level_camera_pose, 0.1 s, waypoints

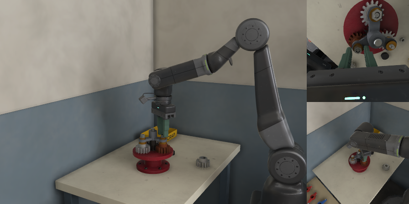R 37 389 1217, 0 100 0, -49 0 87, 28. Base. Camera 1347, 0 21 98, 100 1 0
R509597554500600500451500587028 B500500500

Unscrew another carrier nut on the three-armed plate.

R509598554500600500450500587028 B500499500
